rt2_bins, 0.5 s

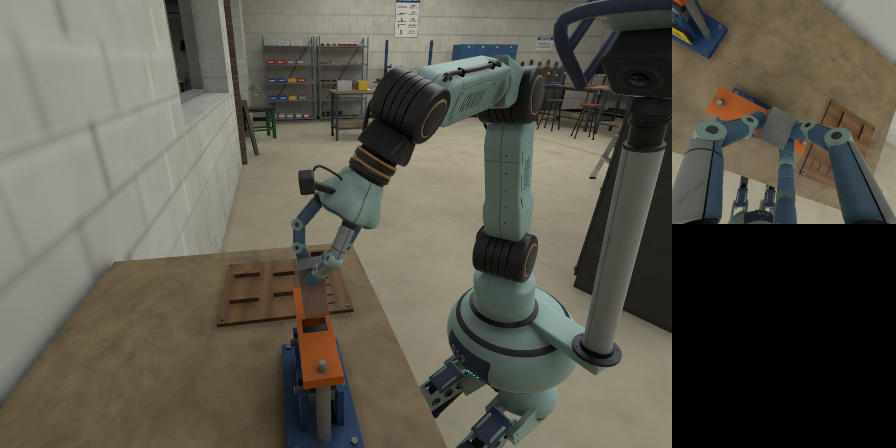R 505 100 253, 50 -13 -86, -25 -97 1, 20, tips 0 -31 147, 8 9 143, -8 8 143. Base. Camera 656 515 516, -38 -83 -41, -91 42 0

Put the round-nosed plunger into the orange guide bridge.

0 128 129 121 128 128 128 246 128 128 128 128 128 128 128 128 128 128 128 128
